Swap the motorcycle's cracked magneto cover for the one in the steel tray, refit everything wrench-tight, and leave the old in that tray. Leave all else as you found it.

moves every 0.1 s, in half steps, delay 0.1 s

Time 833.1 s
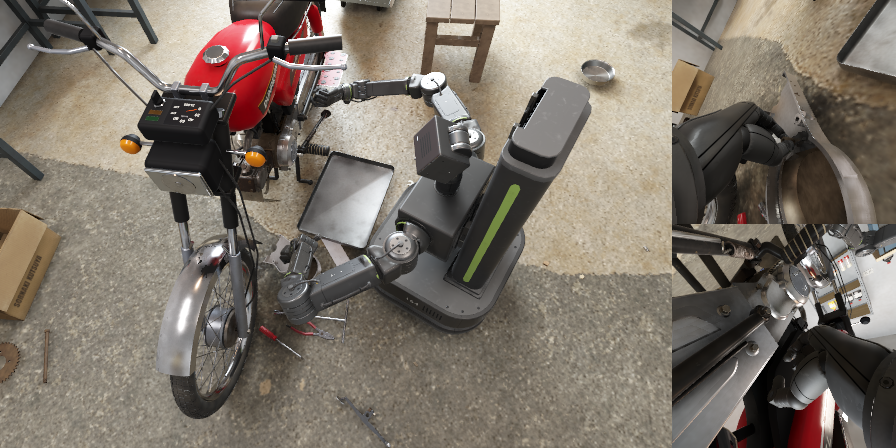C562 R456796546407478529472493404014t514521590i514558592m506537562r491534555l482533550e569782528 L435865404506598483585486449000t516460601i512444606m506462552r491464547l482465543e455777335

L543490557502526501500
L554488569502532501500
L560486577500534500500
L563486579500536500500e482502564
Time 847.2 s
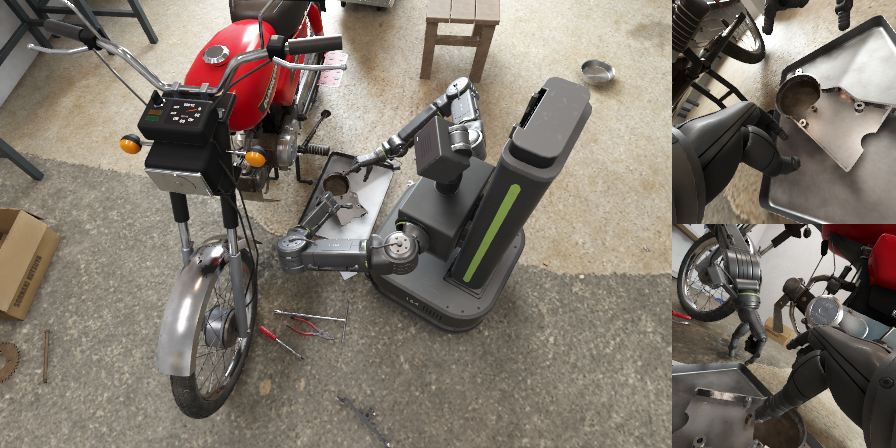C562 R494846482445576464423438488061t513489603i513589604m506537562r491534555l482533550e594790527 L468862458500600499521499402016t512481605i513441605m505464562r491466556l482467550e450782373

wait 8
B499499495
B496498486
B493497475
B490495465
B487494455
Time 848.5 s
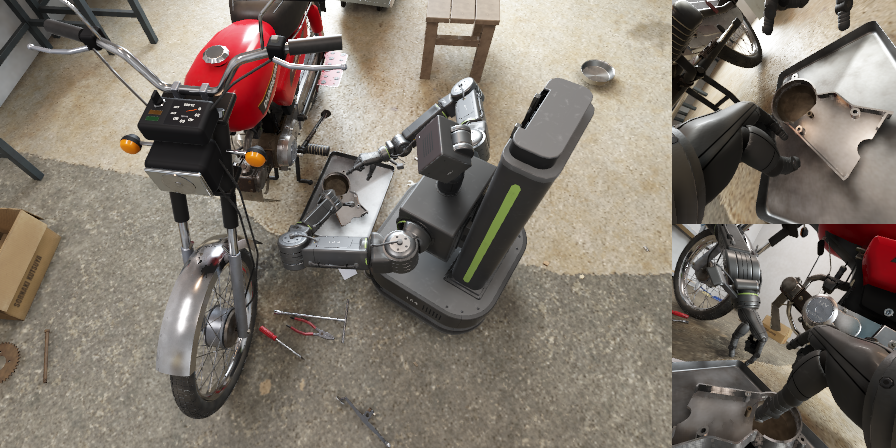C562 R499846485444576466422438490061t513489603i513589604m506537562r491534555l482533550e600790526 L472862462500600499517499401016t512481605i513441605m505464562r491466556l482467550e450782377

B484493446
B482492438
B480491431
B479490425
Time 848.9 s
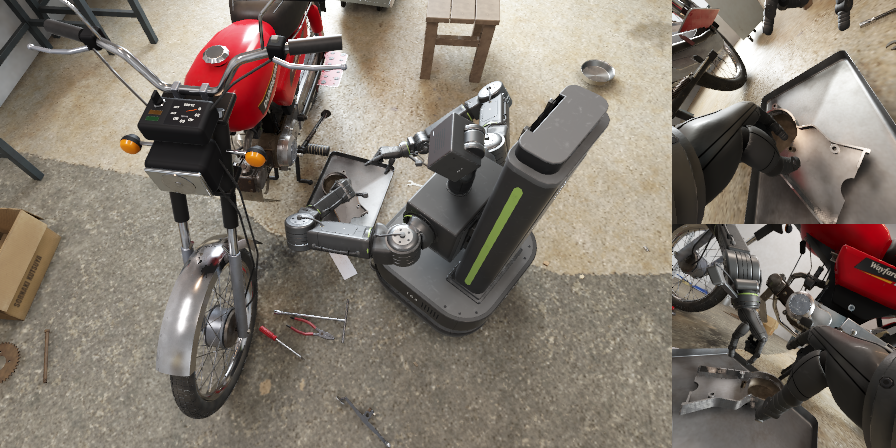C562 R515846492440576474422438500061t513489603i513589604m506537562r491534555l482533550e625790519 L486862472500600499505499400016t512481605i513441605m505464562r491466556l482467550e455782394

B478490420
B477490417
B476490416
B475489416
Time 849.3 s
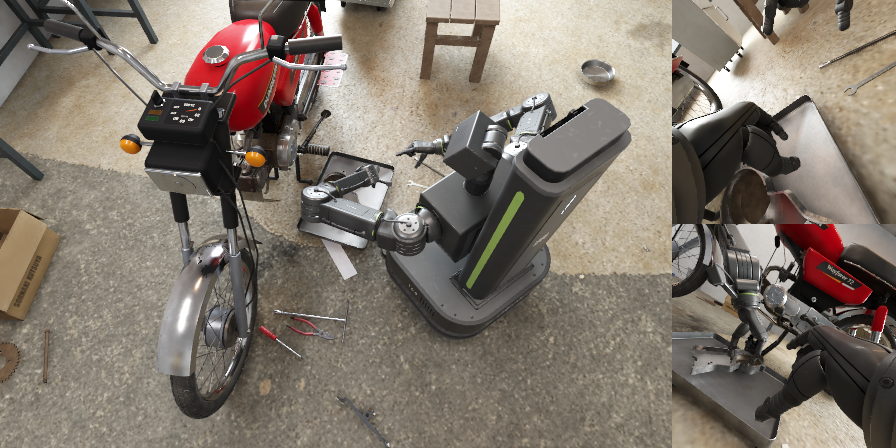C562 R551846500435576489424438520061t513489603i513589604m506537562r491534555l482533550e660790502 L517862488500600499480499402016t512481605i513441605m505464562r491466556l482467550e466782418

B476489416
B476490418
B478490422
B479491427
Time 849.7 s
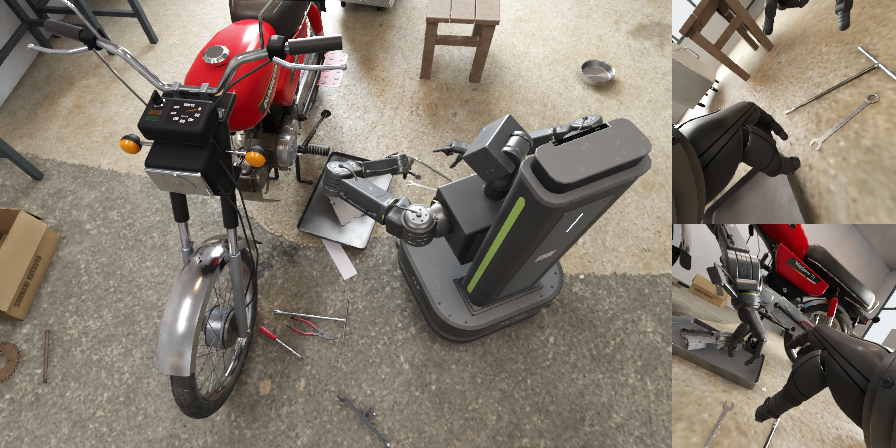C562 R586846499435575505431438537061t513489603i513589604m506537562r491534555l482533550e692790475 L551862495500600499457499410016t512481605i513441605m505464562r491466556l482467550e484782439

B481491434
B483492441
B486493449
B488495458
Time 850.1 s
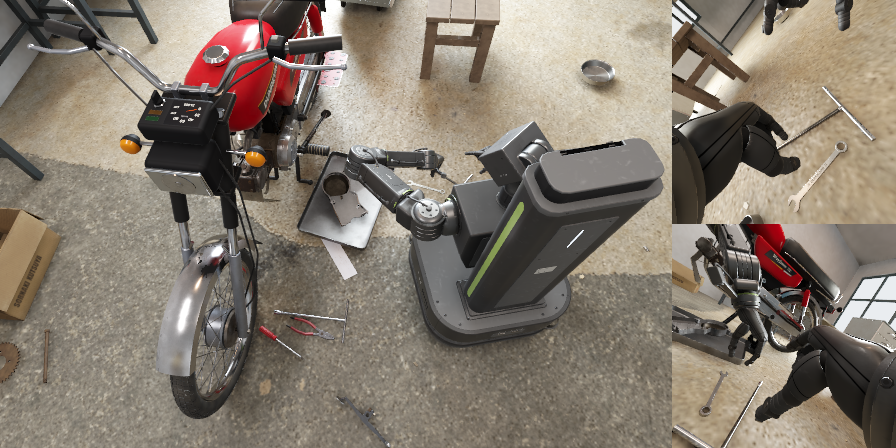C562 R613846492437575517439438550061t513489603i513589604m506537562r491534555l482533550e713790447 L578862495499600499441499420016t512481605i513441605m505464562r491466556l482467550e502782453

B491496468
B494497479
B497498489
hold
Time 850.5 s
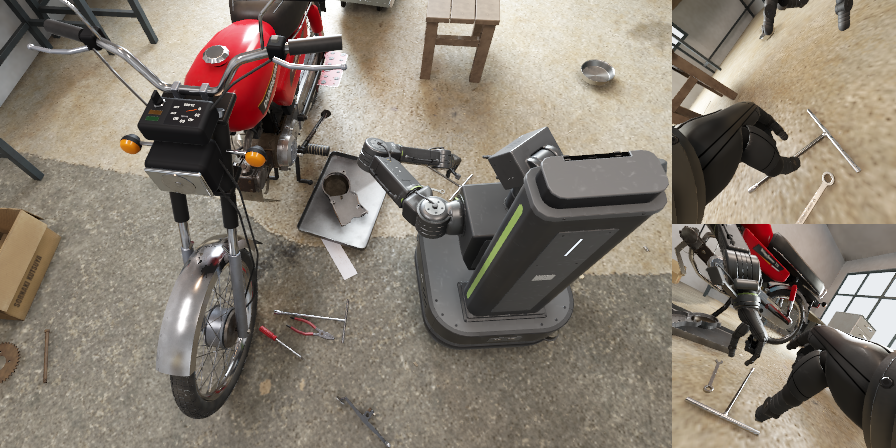C562 R626846487439575524445438555061t513489603i513589604m506537562r491534555l482533550e721790432 L592862493499600500433499426016t512481605i513441605m505464562r491466556l482467550e512782459

hold
hold
hold
hold
hold
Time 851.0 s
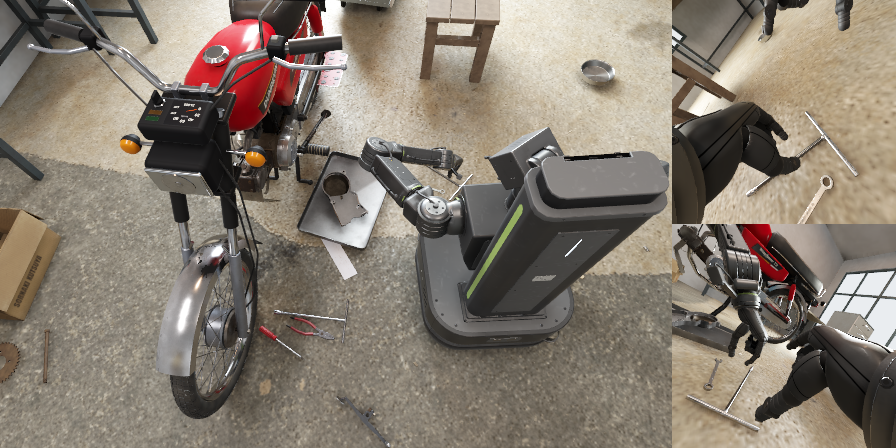C562 R627846486439576524445438556061t513489603i513589604m506537562r491534555l482533550e722790431 L593862493500600500432499426016t512481605i513441605m505464562r491466556l482467550e513782459

Lt501503500i500496501
Lt500511501i499487502
Lt500521500i500478500
Lt500525499i500476498
Lt500520498i501483497
hold
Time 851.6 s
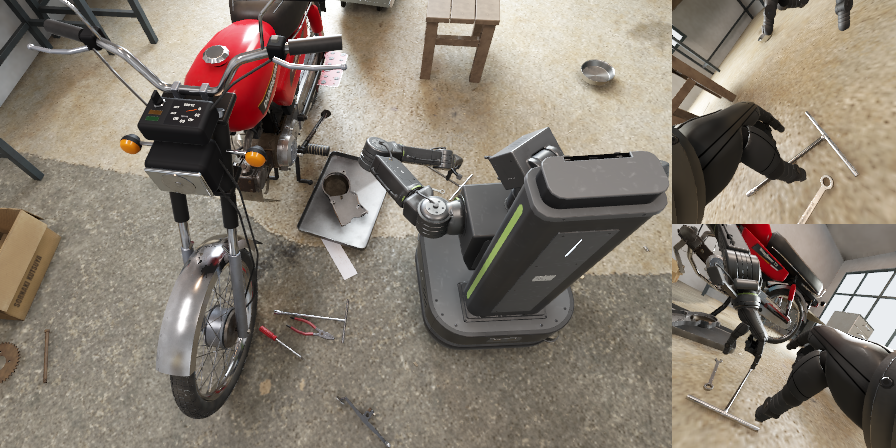C562 R627846486439576524445438556061t513489603i513589604m506537562r491534555l482533550e722790431 L593862493500600500432499426045t512500605i512420606m505463562r491466556l482467550e513782459

hold
hold
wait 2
Rt507505502i500503499m500500502
Rt533524501i502511495m499501517r500498508l500499502
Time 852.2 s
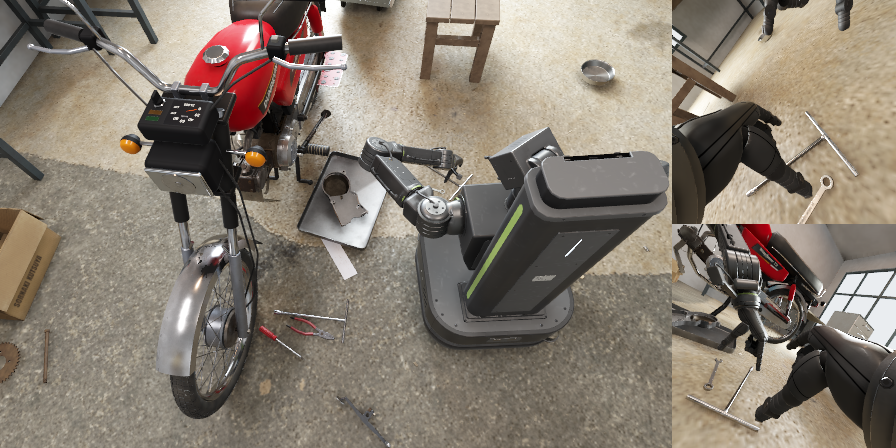C562 R627846486439576524445438556061t513489603i513589604m506537562r491534555l482533550e722790431 L593862493500600500432499426061t512510603i513411604m505463562r491466556l482467550e513782459

Rt549550488i506522487m497530540r499510533l499502518
Rt541571471i508528479m498575532r494549545l492525536
Rt507575460i507522481m499589504r494585520l485562525
Rt485554469i504511489l485567504
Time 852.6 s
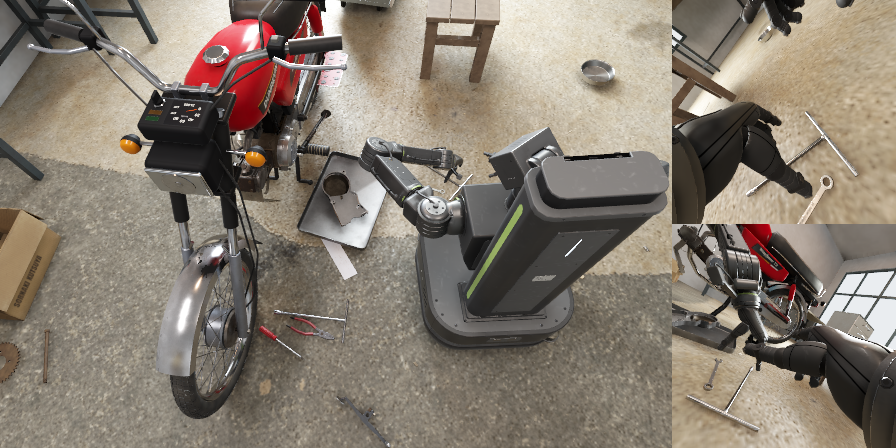C562 R627846486439576524445438556041t562533594i518608593m503564603r490543589l481535569e722790431 L593862493500600500432499426061t512510603i513411604m505463562r491466556l482467550e513782459

Rt487524485m501524485l489546487
Rt492507496i501500500m501505495
Ri499483509m500490507r501497502l500502497
Rt500499502i498463509m500468513r502480509l502490506
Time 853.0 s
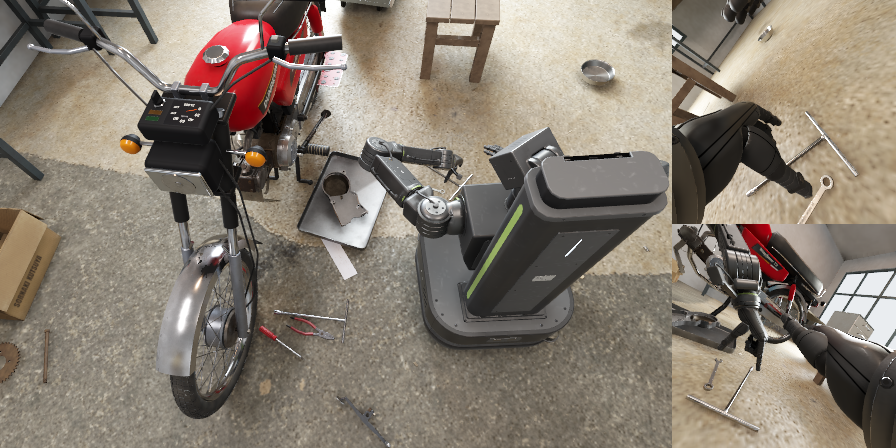C562 R627846486439576524445438556026t552584564i522617585m504627588r485616587l466601574e722790431 L593862493500600500432499426061t512510603i513411604m505463562r491466556l482467550e513782459

Rt502497503i498455501m500452507r503461507l505473509
Rt503496503i499470495m500459499r503458499l506466505
Rt502498501m500477495r502470493l505469496
Ri500495497m500491496l503482494
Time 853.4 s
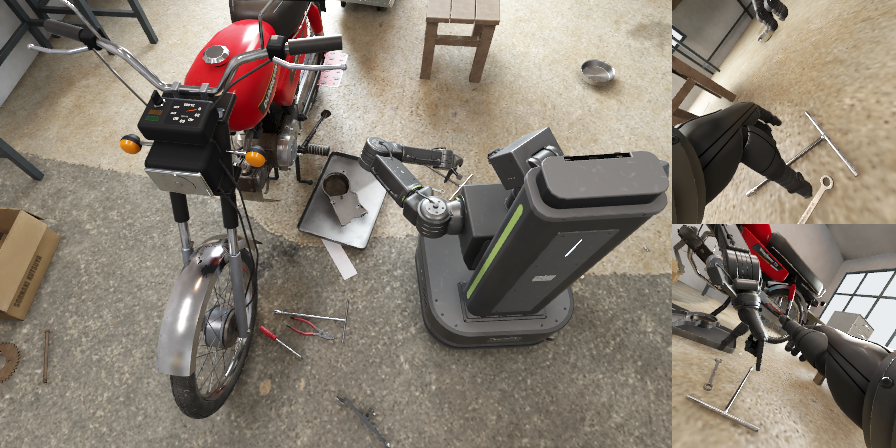C562 R627846486439576524445438556000t553582567i520572591m504581598r488579595l471576583e722790431 L593862493500600500432499426061t512510603i513411604m505463562r491466556l482467550e513782459

Rm500496497l501492496
Lt500496501i500501500
R502508507500502494500 L499506504t501491500i500506502
R507522517498506487500 L499516510t501487495i500511497
